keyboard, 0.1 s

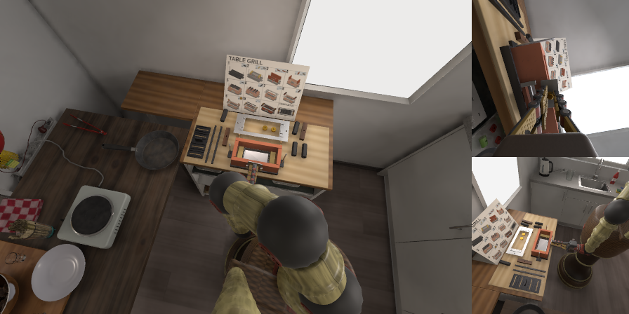R 88 951 366, 19 -1 98, 14 -99 -4, 12. Base. Camera 1044, 0 91 41, 100 0 0

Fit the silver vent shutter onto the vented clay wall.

> d1 f2 x12
